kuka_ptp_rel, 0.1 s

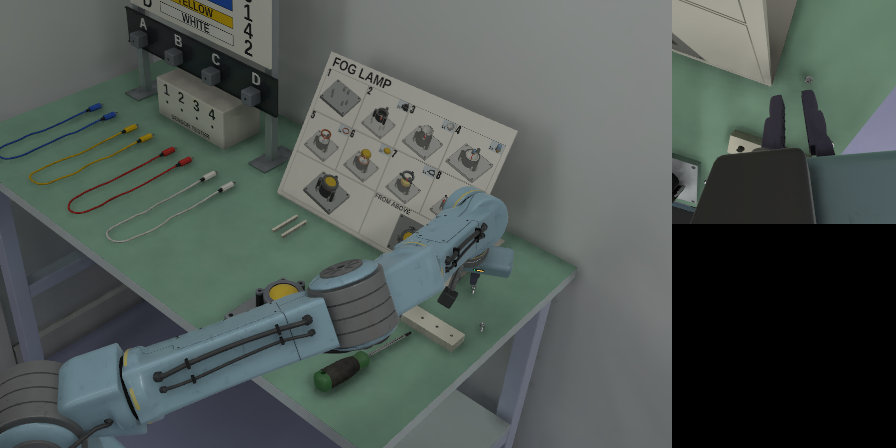R joints 36 73 61 54 -68 68 -43, 782 -138 849, 32 21 -92, 52 -85 -1, 17. Torso joints 460. Base. Camera -241 -696 1807, 62 51 -60, 66 -75 5

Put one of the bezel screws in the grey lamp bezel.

PTP_REL {A1 -0.21, A2 0.56, A3 0.07, A4 -1.22, A5 0.07, A6 -0.02, A7 -1.43}
